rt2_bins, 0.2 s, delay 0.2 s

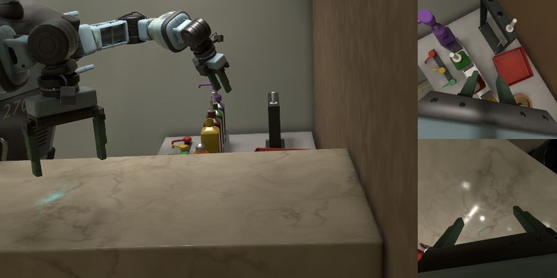R 551 -420 359, 0 1 -100, -50 -86 0, 110. L 406 564 262, 19 40 -90, 91 -42 0, 41. Base. Camera 1243 -1279 705, -42 86 -29, 91 42 -7

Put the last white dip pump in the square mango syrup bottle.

0 128 128 128 128 128 128 0 155 157 129 121 132 128 161 128 128 128
